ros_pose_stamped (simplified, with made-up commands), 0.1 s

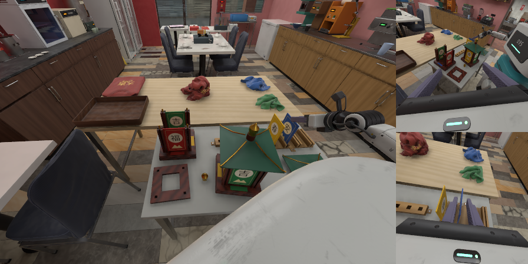R 321 -720 183, 68 -39 -62, -48 -88 2, 28. L 415 236 436, 5 -90 -44, -94 -20 29, 128. Base. Head -32 45. Camera 139 -43 608, 60 -37 -71, -53 -85 0
right_pose: {position: {x: 0.3207, y: -0.7202, z: 0.1830}, orientation: {x: 0.872, y: -0.217, z: 0.422, w: 0.119}}
right_gripper: {position: 0.0277}
left_pose: {position: {x: 0.4146, y: 0.2363, z: 0.4358}, orientation: {x: 0.704, y: -0.472, z: 0.322, w: 0.422}}
left_gripper: {position: 0.1280}
base: {forward: 0.0000, left: 0.0000, turn_left: 0.000}
head: {pan: -0.557, tilt: 0.787}

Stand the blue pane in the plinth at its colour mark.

right_pose: {position: {x: 0.3224, y: -0.7213, z: 0.1810}, orientation: {x: 0.872, y: -0.217, z: 0.422, w: 0.119}}
base: {forward: 0.0001, left: 0.0000, turn_left: 0.000}
head: {pan: -0.554, tilt: 0.787}
